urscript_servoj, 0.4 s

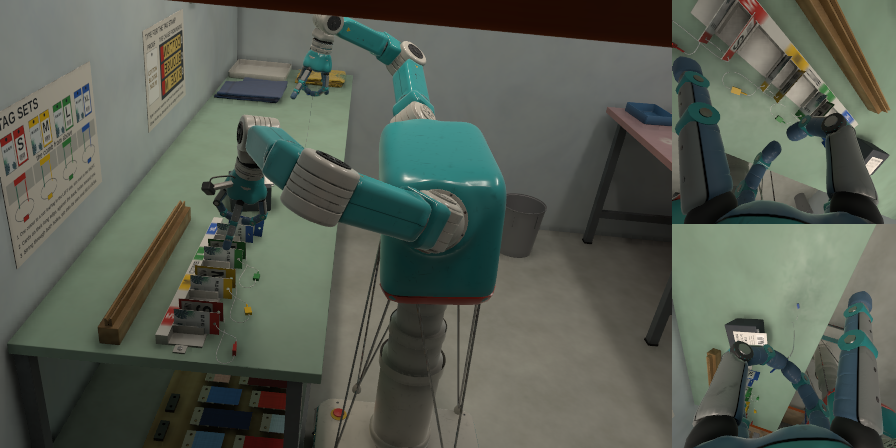R joints 134 111 -96 114 -64 103 62, 344 -443 286, 16 4 -99, -85 51 -12, 0, tips 0 -6 111, 85 0 118, 0 6 111, -85 0 118. L joints 116 71 -89 119 -72 70 68, 435 178 187, 21 -17 -96, 98 -2 22, 13, tips 0 13 111, 95 0 109, 0 -14 111, -96 0 109. Torso joints 314. Base. Camera 227 1302 788, 0 -89 -46, -100 -5 8
servoj([2.3319, 1.9356, -1.6826, 1.9872, -1.1248, 1.7912, 1.0800]) # right
rq_move(255) # right
set_thumb([0.000, -0.006, 0.111]) # right
set_index([0.085, 0.000, 0.118]) # right
set_middle([0.000, 0.006, 0.111]) # right
set_ring([-0.085, 0.000, 0.118]) # right
servoj([2.0159, 1.2416, -1.5565, 2.0757, -1.2639, 1.2145, 1.1888]) # left
rq_move(228) # left
set_thumb([0.000, 0.013, 0.111]) # left
set_index([0.095, 0.000, 0.109]) # left
set_middle([0.000, -0.014, 0.111]) # left
set_ring([-0.096, 0.000, 0.109]) # left
set_torso([0.314])
set_base([0.000, 0.000, 0.0000])

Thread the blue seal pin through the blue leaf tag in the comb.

servoj([2.3819, 1.8515, -1.5843, 1.9560, -1.0414, 1.8346, 1.0598]) # right
set_thumb([0.000, -0.001, 0.107]) # right
set_middle([0.000, -0.001, 0.106]) # right
set_thumb([0.000, 0.014, 0.111]) # left
set_index([0.097, 0.000, 0.108]) # left
set_ring([-0.097, 0.000, 0.108]) # left
set_base([0.000, 0.000, -0.0001])
